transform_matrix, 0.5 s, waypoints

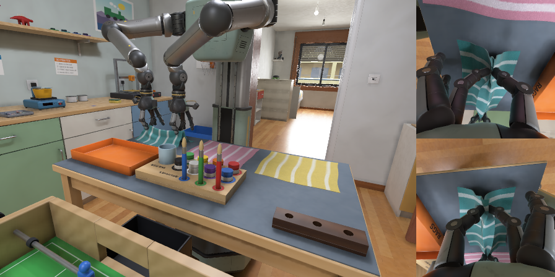R 356 -193 60, 1 1 -100, -99 -16 -1, 1, tips 0 -10 146, 23 77 145, 0 8 148, -23 87 142. L 326 -13 64, 1 1 -100, 99 17 1, 0, tips 0 20 144, 23 -78 145, 0 2 144, -23 -77 145. Base. Camera 1027 662 318, -77 -56 -29, -59 80 2
right matrix: 0.156 -0.988 0.006 0.356 -0.988 -0.156 0.007 -0.193 -0.006 -0.007 -1.000 0.060; gripper: 0.001; thumb: 0.000 -0.010 0.146; index: 0.023 0.077 0.145; middle: 0.000 0.008 0.148; ring: -0.023 0.087 0.142
left matrix: -0.170 0.985 0.009 0.326 0.985 0.170 0.008 -0.013 0.007 0.010 -1.000 0.064; gripper: 0.000; thumb: 0.000 0.020 0.144; index: 0.023 -0.078 0.145; middle: 0.000 0.002 0.144; ring: -0.023 -0.077 0.145
base: 0.000 0.000 0.000

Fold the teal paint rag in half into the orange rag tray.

right matrix: 0.156 -0.988 0.006 0.357 -0.988 -0.156 0.007 -0.193 -0.006 -0.007 -1.000 0.065; gripper: 0.000; thumb: 0.000 0.009 0.136; middle: 0.000 -0.020 0.132; ring: -0.023 0.088 0.139
left matrix: -0.170 0.985 0.009 0.327 0.986 0.169 0.008 -0.012 0.007 0.010 -1.000 0.069; thumb: 0.000 0.007 0.139; middle: 0.000 0.019 0.133; ring: -0.023 -0.078 0.145
